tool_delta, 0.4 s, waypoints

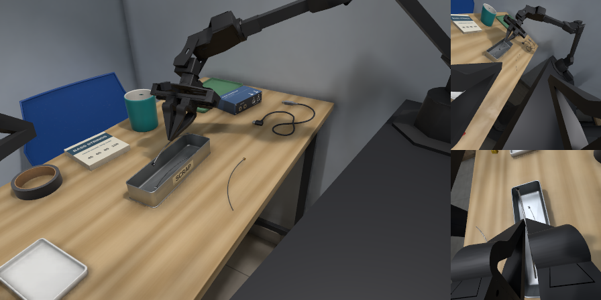R -114 322 550, -26 72 -65, -91 4 42, 2. L -175 121 193, 39 36 85, 88 -41 -23, 66. Camera 415, -1 55 84, 100 1 0

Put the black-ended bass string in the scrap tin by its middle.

R499505501498500500499 L500500500
